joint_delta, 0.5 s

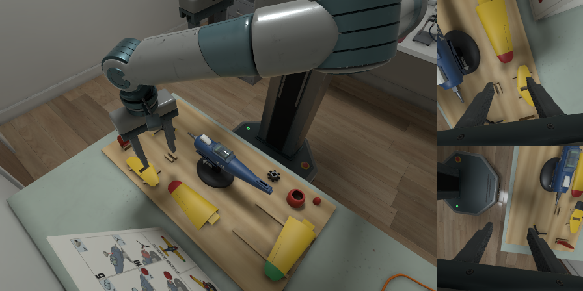R joints 113 26 -89 128 -67 87 11, 406 -66 1046, 0 0 -100, 100 0 0, 70. L joints 107 7 -117 80 -67 71 -37, 651 -8 910, -2 1 -100, 98 -19 -2, 66. Torso joints 644. Base. Camera 833 349 1427, -47 -40 -79, -67 74 2

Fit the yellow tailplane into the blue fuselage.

R500500500500500499500500 L457417486374512491574500 B500500500
